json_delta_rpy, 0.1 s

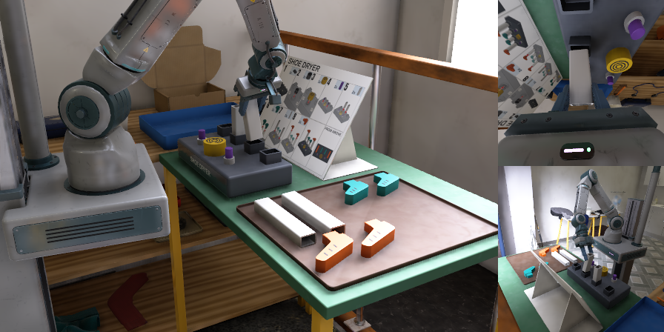R 465 253 187, -2 62 -78, -98 -17 -11, 39. Base. Camera 37 -1063 560, 28 89 -36, 95 -31 -2

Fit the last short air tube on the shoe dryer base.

{"arm": {"position": {"x": 0.0, "y": 0.2, "z": -1.6}, "grip": 0.26}}
